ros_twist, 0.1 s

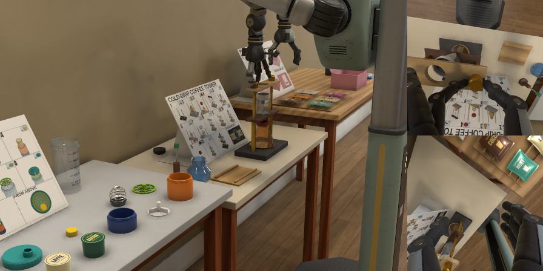R 449 -397 331, -1 0 -100, -79 -62 0, 100, tips 0 -59 145, 23 58 147, 0 58 147, -23 57 147. L 411 -6 306, 0 1 -100, -5 100 1, 26, tips 0 23 145, 23 -103 129, 0 -20 146, -23 -100 132. Base. Camera -485 1948 732, 48 -83 -29, -87 -50 -1

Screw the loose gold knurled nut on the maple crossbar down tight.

right_twist: {linear: {x: 0.000, y: 0.000, z: 0.000}, angular: {x: 0.00, y: 0.00, z: 0.00}}
right_gripper: {position: 0.100}
right_thumb: {thumb_x: 0.000, thumb_y: 0.000, thumb_z: 0.000}
right_index: {index_x: 0.000, index_y: 0.000, index_z: 0.000}
right_middle: {middle_x: 0.000, middle_y: 0.000, middle_z: 0.000}
right_ring: {ring_x: 0.000, ring_y: 0.000, ring_z: 0.000}
left_twist: {linear: {x: 0.000, y: -0.004, z: -0.004}, angular: {x: 0.02, y: 0.02, z: -1.99}}
left_gripper: {position: 0.022}
left_thumb: {thumb_x: 0.000, thumb_y: -0.038, thumb_z: -0.008}
left_index: {index_x: 0.000, index_y: 0.000, index_z: 0.000}
left_middle: {middle_x: 0.000, middle_y: 0.016, middle_z: -0.009}
left_ring: {ring_x: 0.000, ring_y: 0.010, ring_z: 0.009}
cmd_vel: {linear: {x: 0.000, y: 0.000}, angular: {z: 0.00}}
